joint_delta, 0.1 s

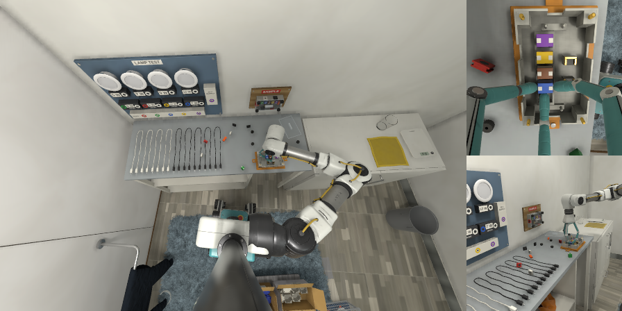R joints 76 51 -88 127 75 -89 -81, 486 -161 33, -3 -2 -100, -93 37 2, 18, tips 0 -19 199, 19 11 199, -4 3 199. Torso joints 339. Base. Camera 108 5 1041, 34 4 -94, 10 -99 0

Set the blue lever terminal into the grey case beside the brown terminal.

R512501510505522491493513t500495500i504502500m488506500 B500500500
